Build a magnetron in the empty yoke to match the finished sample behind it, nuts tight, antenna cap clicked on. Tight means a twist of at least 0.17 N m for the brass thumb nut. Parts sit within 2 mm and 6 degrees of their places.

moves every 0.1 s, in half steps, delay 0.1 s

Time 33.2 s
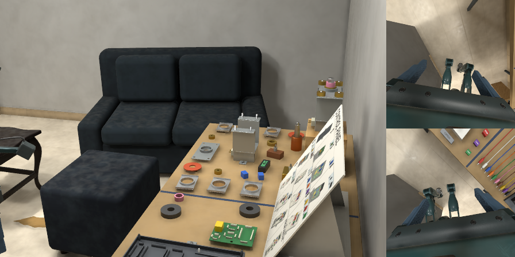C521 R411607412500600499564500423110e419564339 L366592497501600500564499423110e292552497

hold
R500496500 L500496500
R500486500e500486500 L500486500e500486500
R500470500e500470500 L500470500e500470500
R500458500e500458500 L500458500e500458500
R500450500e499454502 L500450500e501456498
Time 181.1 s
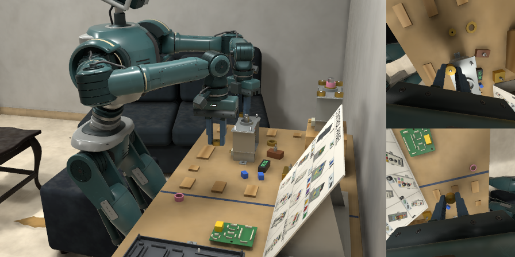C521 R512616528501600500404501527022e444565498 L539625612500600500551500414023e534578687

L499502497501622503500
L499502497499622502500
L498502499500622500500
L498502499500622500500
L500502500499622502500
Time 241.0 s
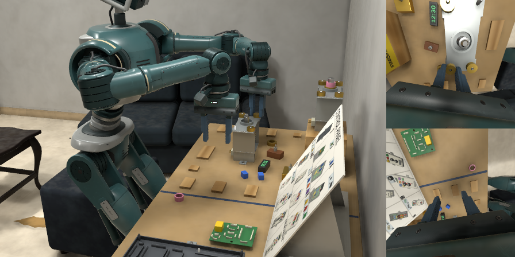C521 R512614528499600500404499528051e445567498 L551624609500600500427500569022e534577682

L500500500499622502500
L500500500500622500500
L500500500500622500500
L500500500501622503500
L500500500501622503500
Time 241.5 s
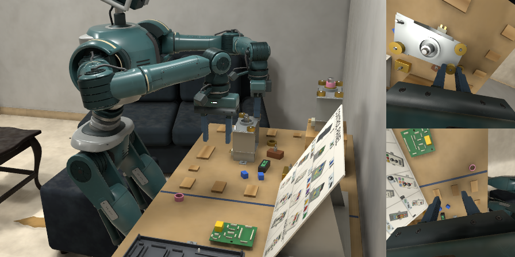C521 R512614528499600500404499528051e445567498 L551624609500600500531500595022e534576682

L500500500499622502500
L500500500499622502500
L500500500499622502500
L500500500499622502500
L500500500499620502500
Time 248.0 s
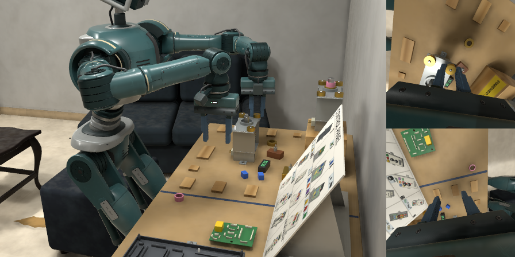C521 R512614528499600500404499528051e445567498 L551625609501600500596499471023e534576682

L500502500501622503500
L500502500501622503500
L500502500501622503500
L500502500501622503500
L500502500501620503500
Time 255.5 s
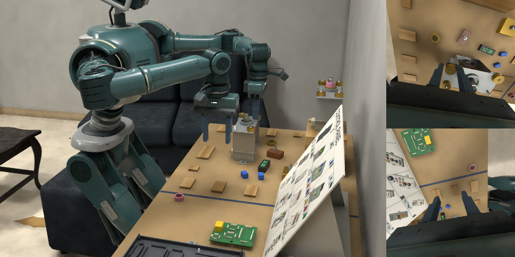C521 R512614528499600500404499528051e445567498 L551625609500600500495500400034e534576682

L500500500500378500500
L500500500501378498500
L500500500501378498500
L500500500501378498500
L500500500501378498500
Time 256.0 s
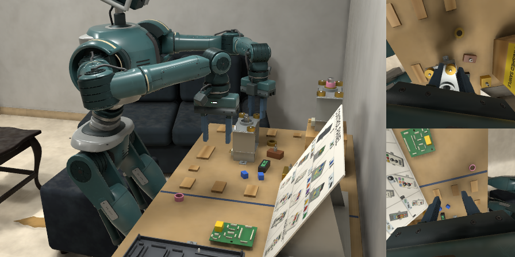C521 R512614528499600500404499528051e445567498 L551625609500600500588500452034e534577682

L500500500501378498500
L500500500501380498500
L500500500501378498500
L500500500499378497500
L500500500499378497500e501496504
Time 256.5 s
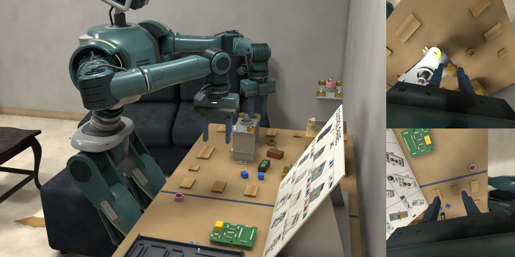C521 R512614528499600500404499528051e445567498 L551625609500600500587500549034e534577682

Re500500500 L500500500500378500500
L500498500500378500500
L500498500500378500500
L500502500501378498500
L500500500501378498500
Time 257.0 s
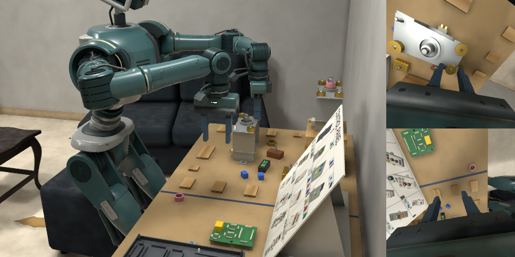C521 R512614528499600500404499528051e445567498 L551625609500600500495500600034e534576682

L498500499501378498500
L500500500500378500500
L500500500500378500500
L500500500500396500466
L500500500500474500500
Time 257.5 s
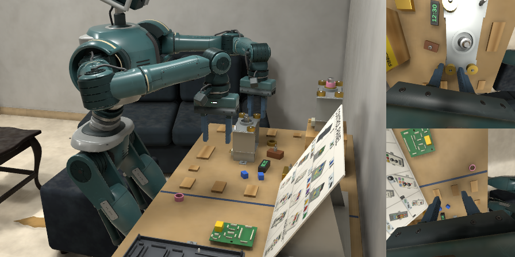C521 R512614528499600500404499528051e445567498 L551625609500600500404500529034e534577682

L502500501500560500500
L500500500500606500500
L500500500500614500500
L500500500499614502500
L500500500501614503500
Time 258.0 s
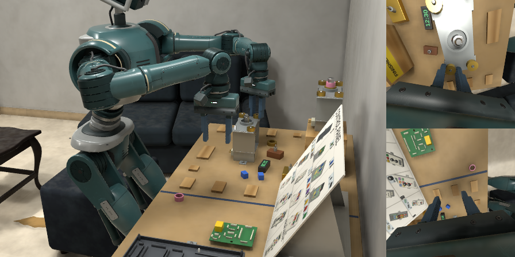C521 R512614528499600500404499528051e445567498 L551625609500600500431500572024e534577682

L500500500501614503500
L500500500500612500500
L500500500500614500500
L500502500499614502500
L500502500499612502500
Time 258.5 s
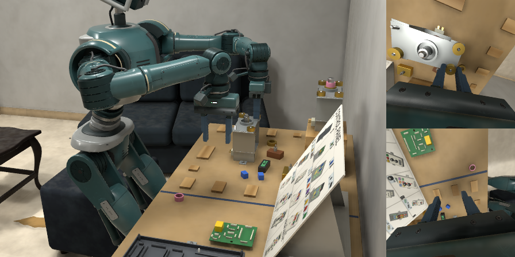C521 R512614528499600500404499528051e445567498 L551625609500600500538500593024e534576682

L500502500499614502500
L500502500499614502500
L500502500499614502500
L500502500499614502500
L500502500499614502500
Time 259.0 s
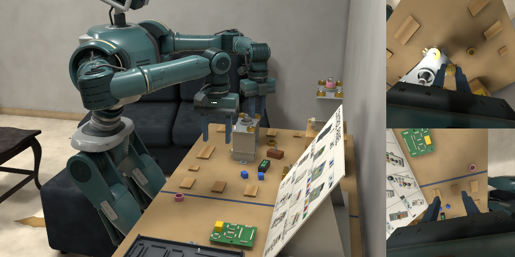C521 R512614528499600500404499528051e445567498 L551625609500600500597500525024e534576682

L500502500499614502500
L500502500501612503500
L500502500501612503500
L500502500501612503500
L500502500501614503500
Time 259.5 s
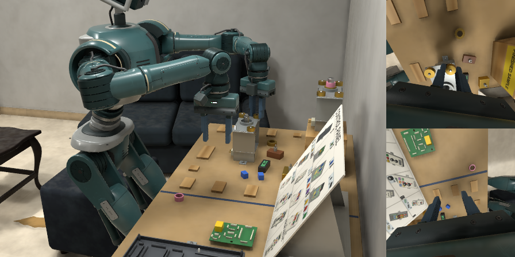C521 R512614528499600500404499528051e445567498 L551625609501600500570499429024e534576682

L500502500501614503500
L500502500501612503500
L500502500501612503500
L500502500501614503500
L500502500502606501500
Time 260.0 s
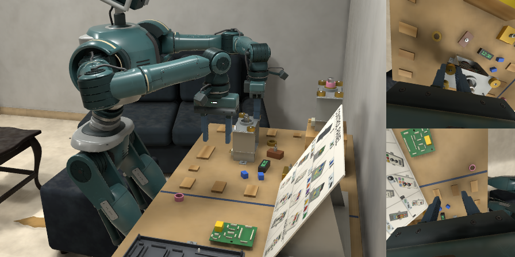C521 R512614528499600500404499528051e445567498 L551625609500600499464499407024e534576682

L500502500502566501500
hold
L500502500500504500500
hold
hold
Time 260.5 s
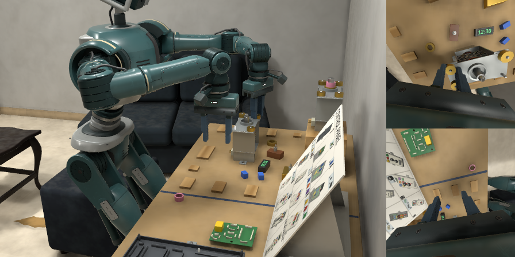C521 R512614528499600500404499528051e445567498 L551625609500600500430500428024e534576682

L500502500501456498510
L500502500501412498500
L500500500501394498500
L500498500500394500500
L500500500500394500500
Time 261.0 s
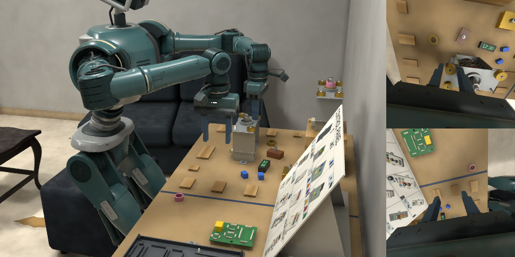C521 R512614528499600500404499528051e445567498 L551625609500600500483500401034e534576682

L500500500501394498500
L500500500501394498500
L498500499499394497500
L500500500499394497500
L500500500500394500500
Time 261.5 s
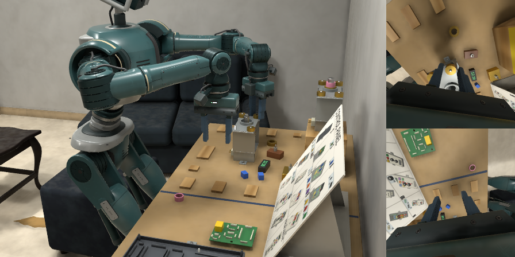C521 R512614528499600500404499528051e445567498 L551626609500600500572500431034e534576682

L500500500500396500500
L500500500501394498500
L500500500501394498500
L500500500500400500500
L500500500500436500500
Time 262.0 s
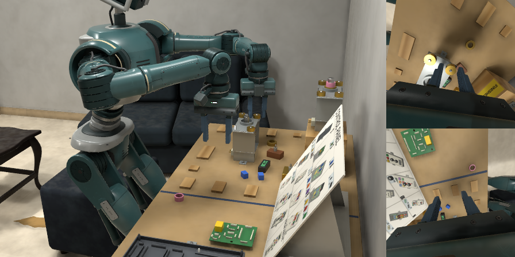C521 R512614528499600500404499528051e445567498 L551625609500600500599500511034e534577682

hold
hold
hold
L502500501500544500466
L502500501500586500500
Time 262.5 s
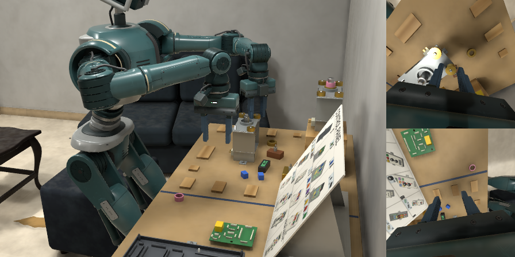C521 R512614528499600500404499528051e445567498 L551626609500600500593500535034e534577682

L500500500500604500500
L500500500499606502500
L500500500499608502500
L500500500499606502500
L500500500499606502500
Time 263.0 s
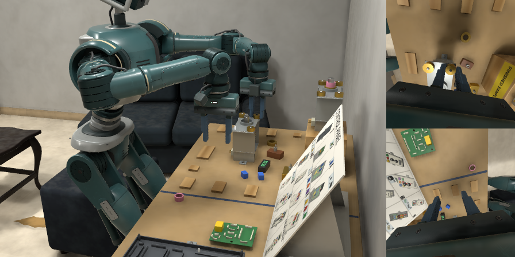C521 R512614528499600500404499528051e445567498 L551626609500600500588500452024e534577682

L500500500499606502500
L500500500499608502500
L500500500499606502500
L500500500499606502500
L500500500502606501500
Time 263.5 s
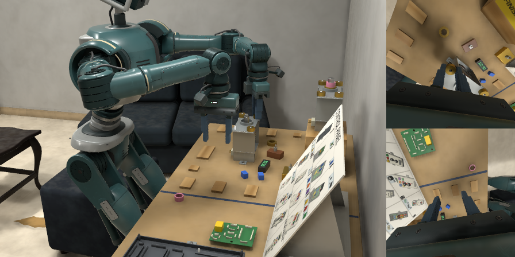C521 R512614528499600500404499528051e445567498 L551626609500600500510500400024e534576682

L500500500500606500500
L500500500499600502500
L500500500499562502500
L500500500500500500500
hold
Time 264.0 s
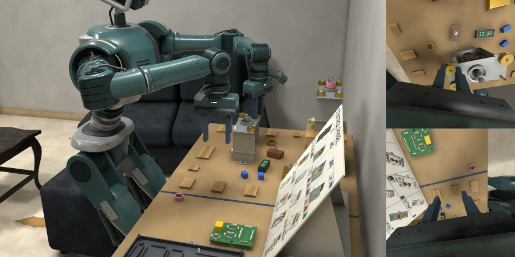C521 R512614528499600500404499528051e445567498 L551626609500600500433499426022e534576682

hold
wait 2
L500500500500500500500
L500500500500516500500
L500500500500536500500
L500500500500548500500
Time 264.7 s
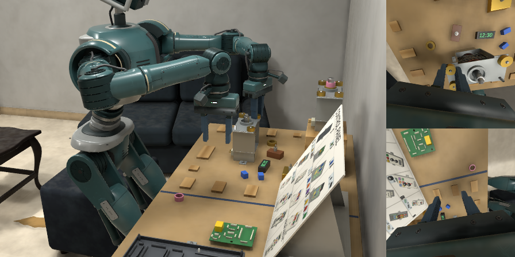C521 R512614528499600500404499528051e445567498 L551626609500600499433499426022e534576682

L500500500500548500500
L500500500500532500500
L500500500500514500500
hold
hold
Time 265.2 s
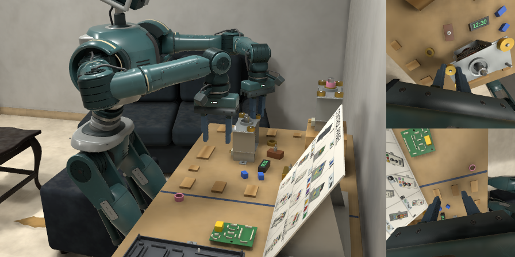C521 R512614528499600500404499528051e445567498 L551626608500600499416500445023e534576682

L499500502500504500512
hold
hold
hold
hold
L500500500
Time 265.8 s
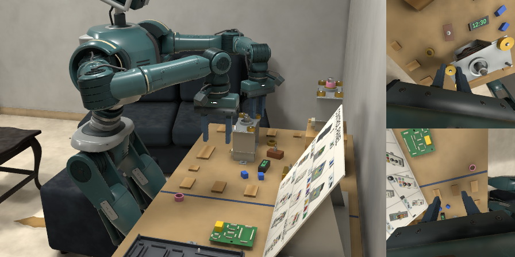C521 R512614528499600500404499528051e445567498 L551626609500600499416500446029e534576682

hold
hold
R494508500500496500500 L500490500
R481522500500488500500 L500470500
R461544498500478500500 L502460501500488500500
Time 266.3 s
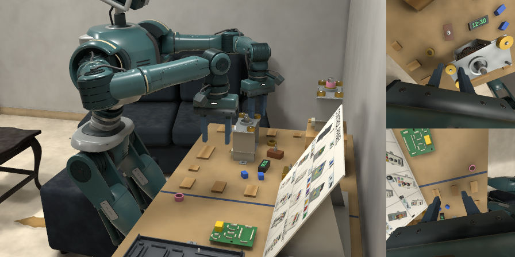C521 R511616529499600500403499524051e443568498 L551623609500600499415499447035e534575682

R442568499500468500500 L504462501500468500500
R431582499500462500500 L507472504502446501503
R427588500500460500500 L508478507502424501500
R429588499500460500500 L510486509501410498504
R435582499500464500500 L512490510501406498500
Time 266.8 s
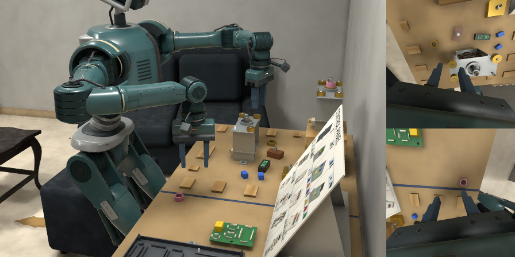C521 R495635528500600500400500494051e430574496 L552616610499600500447500415040e534571682

R452570500500472500500 L512494510500406500500
R469556499500482500500 L512496508500406500500
R484538499 L512498508500406500503
R494516500500498500500 L510500509500404500500
L510500509501404498500
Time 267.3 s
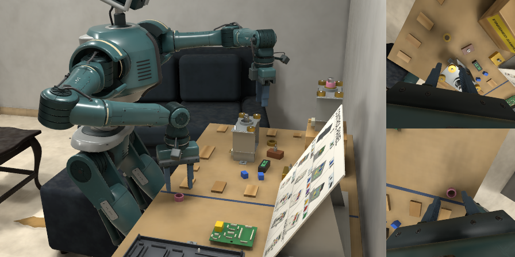C521 R486650528500600500403500476051e420577496 L556615612499600499539500408043e534571684

L512500510501404498500
L512500510500406500504
L510502509500406500500
L510502507500406500500
L510502507501406498500
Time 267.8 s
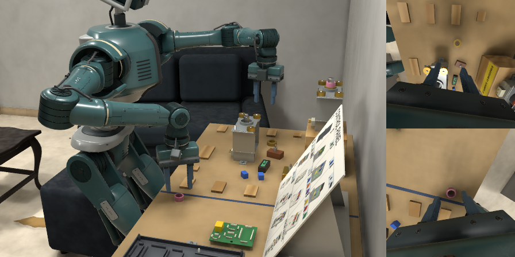C521 R486650528500600500403500476051e420577496 L558615615500600499593500463047e534570686

L510504509501406498503
L512504510500406500500
L512506510500406500500e500496506
L512508510502406501500e499492504
Re502500501 L510510509503404499504e499498504
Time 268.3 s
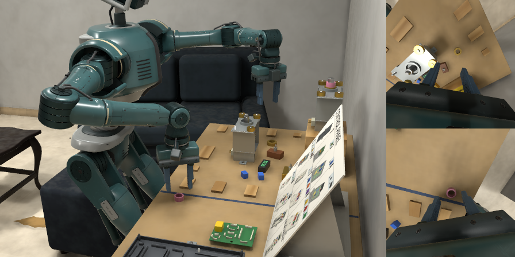C521 R486650528500600500403500476051e421577496 L561616617500600500584501555050e534570687

L510508507501404498500
L510510507501406498500
L512516510500406500500
L512520510501406498503
L510524509501406498500
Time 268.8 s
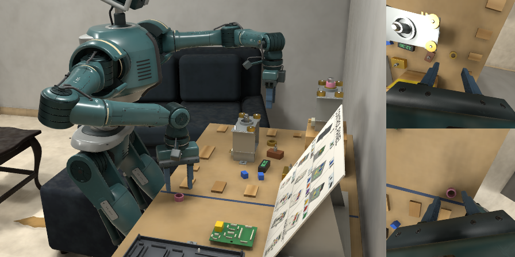C521 R486650528500600500403500476051e421577496 L564619619500600500520500598057e534571688

L510532509501408498500
L510542509500408500500
L508552507500424500500
L505564504500448500500
L501568503500474500500
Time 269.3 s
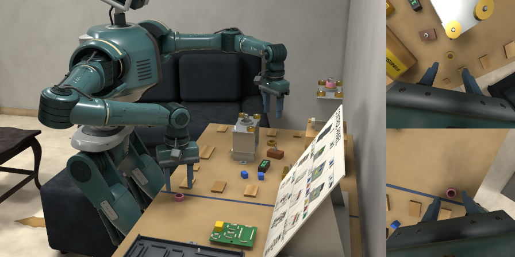C521 R486650528500600500403500476051e421577496 L567630622500600500446500584057e534576690

L500570500
L500564500
L498554499
L500536500
L500516500
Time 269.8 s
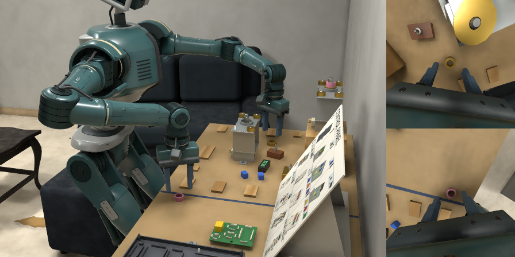C521 R486650528500600500403500476051e421577496 L567647622500600500440500580057e534585689

hold
hold
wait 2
R499520502 L502516501
R497538501500500500489 L504532501500498500491
R498542499 L504540501
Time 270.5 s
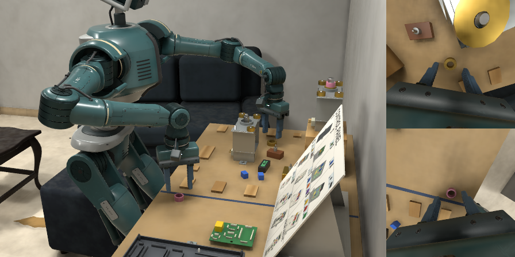C521 R485652529500600500403500476051e422577496 L567650622500600500440500580057e533587689

R498536499 L502534501
R500520500 L499520502
R499506502
R500500500
R500500500500500500460
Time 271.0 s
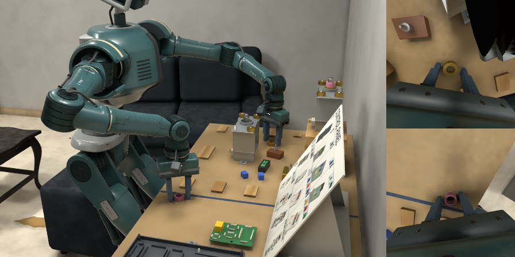C521 R485658529500600500403500476040e423578496 L567656622500600500439500580048e533589688

hold
R500500500
hold
hold
hold
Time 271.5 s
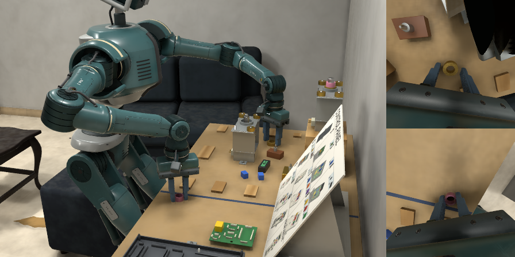C521 R485658529500600500403500476025e423578496 L567656622500600500439500580048e533589688

L500500500500500500460
L500500500500500500460
L500500500500500500460
L500500500500500500465
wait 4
L500480500
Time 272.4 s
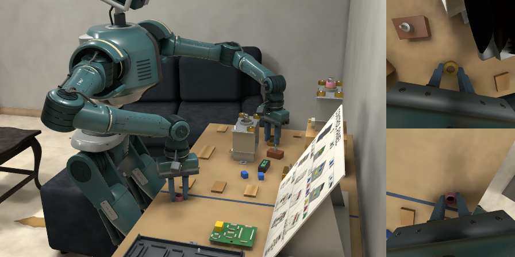C521 R485658528500600500403500476025e423578496 L567656622500600500439500580034e533589688

L500454500
L501420498
L499400497500506500500
L492392491500526500500
L482396484502548501500
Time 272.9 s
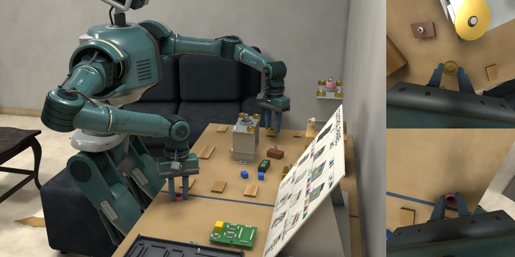C521 R485658528500600500403500476025e423578496 L567638622500600500443501582034e534579690

L475410473502570501500
L470428468499584502500
L467446466499590502500
L465456466500592500500
L467462466500592500500
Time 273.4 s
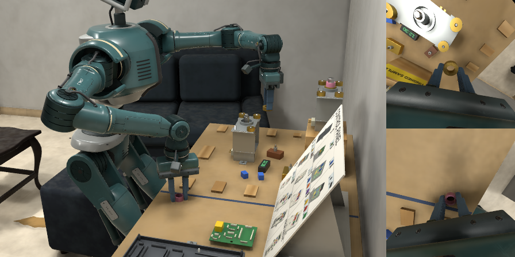C521 R485658529500600500403500476025e423578496 L559617614500600500510500600034e534570684

L467468465499592502500
L467472466499592502500
L467476466499592502500
L467478466499592502500
L467482466500592500500
